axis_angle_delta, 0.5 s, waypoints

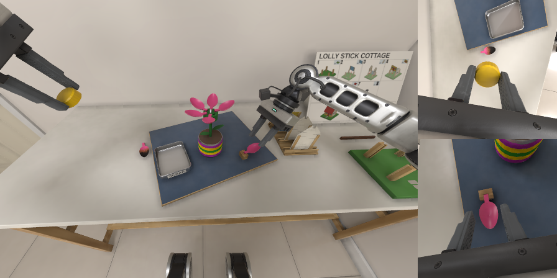R 457 -167 86, -19 43 -88, 91 41 0, 41. L 361 266 298, 38 -20 -90, -91 9 -40, 36. Base. Head 0 45. Camera 121 0 421, 70 0 -71, 0 -100 0

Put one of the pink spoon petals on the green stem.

right position: -0.1 -0.1 -4.0; rotation: -0.02 -0.05 -1.00 1.2
left gripper: 2.6
base: 0.0 0.0 0.0
